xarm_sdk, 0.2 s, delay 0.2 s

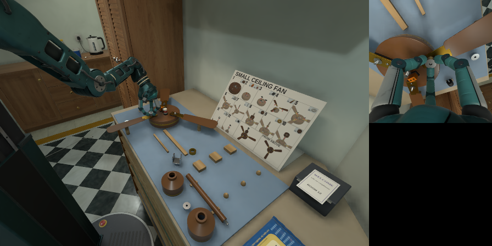R 300 403 88, 0 1 -100, -86 52 0, 18, tips 0 -18 152, 15 9 151, -14 8 151. Base. Camera 441 -378 566, 3 81 -58, 100 -6 -2
arm.set_servo_cartesian([299.9, 403.0, 87.8, 179.9, 0.3, -121.1])
arm.set_gripper_position(104)
arm.move_thumb(0.0, -17.6, 151.6)
arm.move_index(15.3, 8.9, 151.2)
arm.move_middle(-14.4, 8.3, 151.2)
base.move(0.0, 0.0, 0.0)

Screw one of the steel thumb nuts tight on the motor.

arm.set_servo_cartesian([299.2, 403.2, 87.4, 179.7, 0.1, -167.4])
arm.set_gripper_position(13)
arm.move_thumb(0.0, 4.5, 139.6)
arm.move_index(-10.7, -6.1, 133.1)
arm.move_middle(11.9, -6.8, 133.1)
